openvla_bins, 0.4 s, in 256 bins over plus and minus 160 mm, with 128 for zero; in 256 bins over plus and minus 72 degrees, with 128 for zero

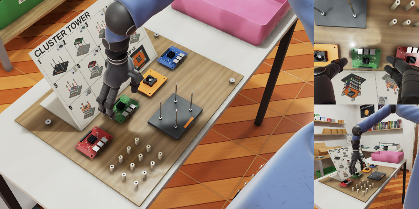R -115 -15 1317, -1 64 77, -60 61 -52, 106, tips 0 -65 177, 15 63 178, -15 63 178. Camera 1088, 0 -62 -78

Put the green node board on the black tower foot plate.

128 128 129 128 128 128 183 128 128 128 128 128 128 128 128 128
